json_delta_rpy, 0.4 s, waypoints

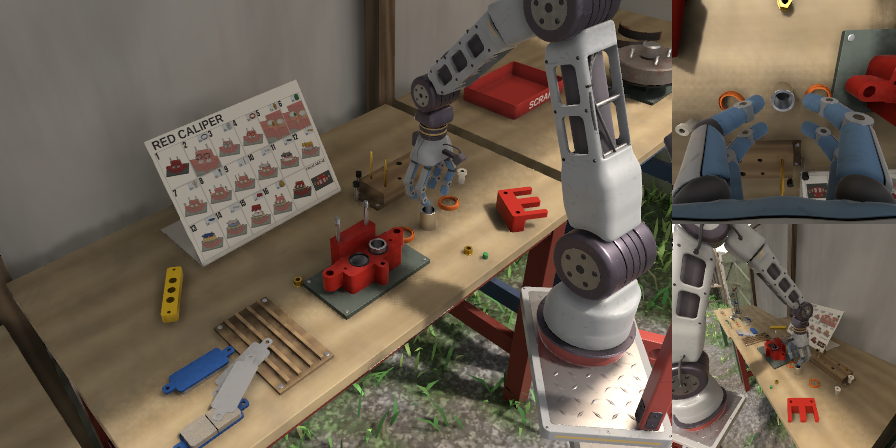R 597 -325 922, 1 0 -100, 67 74 1, 42, tips 18 -29 146, 18 29 147, -18 29 147, -18 -29 147. Base. Camera 626 873 1752, 12 -78 -61, -99 -12 -5

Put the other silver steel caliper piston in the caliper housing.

{"arm": {"position": {"x": 0.0, "y": -1.9, "z": -49.1}, "rotation": {"roll": -0.4, "pitch": 0.1, "yaw": -0.2}, "grip": 0.34, "thumb": {"thumb_x": 0.0, "thumb_y": -0.2, "thumb_z": 0.0}, "index": {"index_x": 0.0, "index_y": 0.3, "index_z": -0.3}, "middle": {"middle_x": 0.0, "middle_y": 0.7, "middle_z": -0.2}, "ring": {"ring_x": 0.0, "ring_y": 0.3, "ring_z": -0.4}}}
